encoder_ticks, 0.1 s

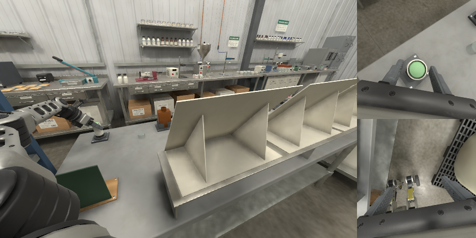R joints 135 53 -107 98 -61 105 -135, 401 -266 305, 0 0 -100, 0 -100 0, 110. L joints 106 96 -114 38 126 -61 -58, 294 793 84, 58 10 -81, 17 -99 0, 60. Torso joints 344. Base. Camera 113 56 446, 70 54 -47, 61 -79 0
3579,2650,826,3164,1352,3242,509,110,3249,3143,745,2486,3481,1353,1393,60,344,0,0,2048

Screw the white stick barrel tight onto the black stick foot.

3579,2650,826,3164,1352,3242,509,110,3196,3210,834,2654,3304,1452,1676,60,344,0,0,2048
